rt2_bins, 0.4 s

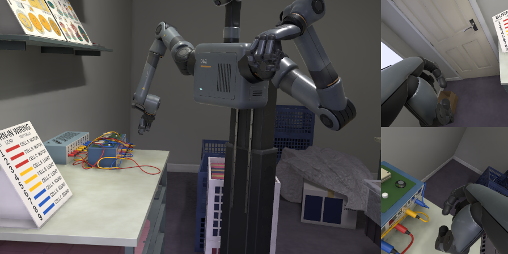R 47 -621 925, 18 -15 -97, -60 -80 1, 10, tips 17 28 107, 26 64 108, 6 44 75, -13 40 67. L 392 440 1297, 20 -2 -98, -97 11 -20, 10, tips 18 -28 107, 26 -65 109, 6 -44 75, -13 -40 67. Base. Camera 1235 1110 1307, -66 -74 -16, -75 66 4

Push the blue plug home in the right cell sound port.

0 136 122 109 144 107 92 227 128 128 128 128 128 128 128 128 128 128 128 128 128 128 128 128 128 128 228 128 128 128 128 128 128 128 128 128 128 128 128 128 128 128
